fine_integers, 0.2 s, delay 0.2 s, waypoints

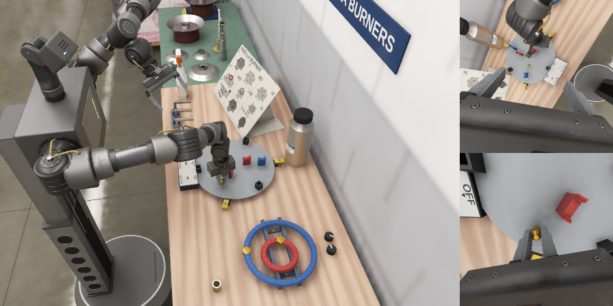R 576 -25 952, 0 0 -100, 97 26 0, 18. L 419 89 1328, 45 -22 -87, -88 -25 -40, 110. Base. Camera 459 -1024 2138, 11 70 -71, 99 -16 -1
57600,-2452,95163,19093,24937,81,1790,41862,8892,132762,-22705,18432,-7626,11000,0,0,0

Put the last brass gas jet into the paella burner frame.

57671,-2475,93817,19185,24794,224,74,41838,8850,132773,-22687,18485,-7634,11000,-10,0,0
